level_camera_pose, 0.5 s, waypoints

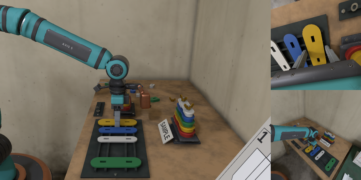R -60 438 873, 0 100 0, -4 0 100, 62. Camera 465, 1 33 94, 100 -3 0
R485610468500600500496500600062

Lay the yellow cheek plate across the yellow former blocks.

R485610468500600500496500600042
